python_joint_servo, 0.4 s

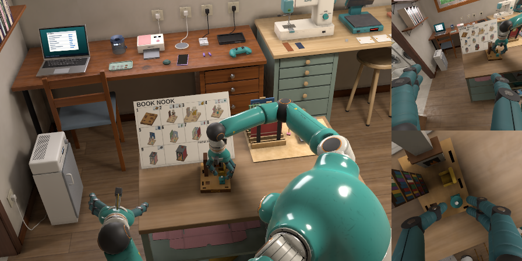R joints 84 57 -65 102 -96 97 46, 474 -202 931, 1 -13 -99, -96 -27 3, 35, tips 0 -27 146, 12 26 147, -12 26 147. L joints 38 78 27 99 -68 82 -124, 464 361 1271, 62 -66 -43, -78 -56 -26, 126, tips 0 75 145, 12 -74 147, -12 -74 147. Torso joints 469. Base. Camera -247 941 2152, 47 -65 -59, -83 -55 -7
right.servo_j([1.462, 1.003, -1.141, 1.781, -1.682, 1.688, 0.806])
right.gripper.move(0.035)
right.move_thumb(0.000, -0.027, 0.146)
right.move_index(0.012, 0.026, 0.147)
right.move_middle(-0.012, 0.026, 0.147)
left.servo_j([0.665, 1.361, 0.477, 1.735, -1.192, 1.426, -2.158])
left.gripper.move(0.126)
left.move_thumb(0.000, 0.075, 0.145)
left.move_index(0.012, -0.074, 0.147)
left.move_middle(-0.012, -0.074, 0.147)
torso.move(0.469)
base.move(0.000, 0.000, 0.000)

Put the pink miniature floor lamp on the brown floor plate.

right.servo_j([1.422, 1.227, -1.097, 1.995, -1.667, 1.675, 0.575])
right.gripper.move(0.026)
right.move_thumb(0.000, -0.022, 0.145)
right.move_index(0.012, 0.022, 0.146)
right.move_middle(-0.012, 0.023, 0.146)
left.servo_j([0.664, 1.360, 0.477, 1.736, -1.192, 1.426, -2.157])
